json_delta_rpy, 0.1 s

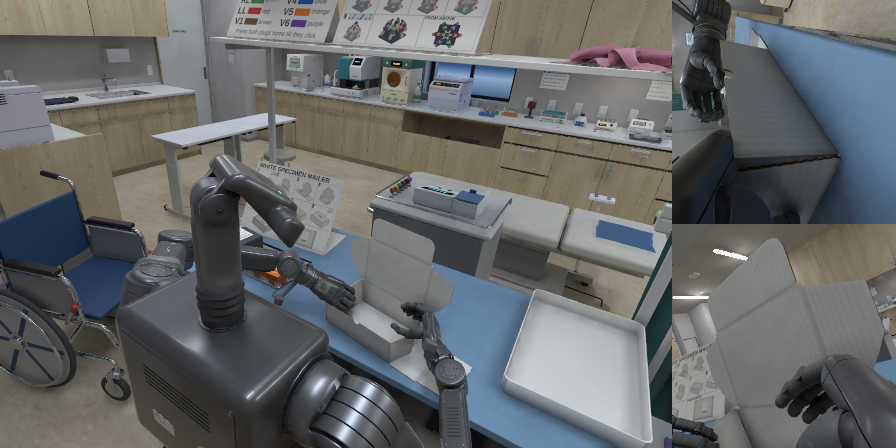R 515 -78 97, 18 94 -28, 89 -4 45, 44, tips 15 17 124, 21 76 126, 4 76 126, -12 77 122, -26 79 109. L 538 121 30, 68 -12 -72, 17 99 -1, 12, tips 12 -37 124, 21 -64 124, 4 -63 125, -12 -63 121, -27 -64 109. Base. Camera -287 -373 788, 75 48 -45, 56 -83 4

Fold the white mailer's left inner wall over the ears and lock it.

{"right": {"position": {"x": 0.5, "y": 0.2, "z": -0.2}}, "left": {"position": {"x": 0.5, "y": 0.1, "z": 2.1}, "rotation": {"roll": -1.4, "pitch": 0.3, "yaw": -0.5}, "grip": 0.00}}
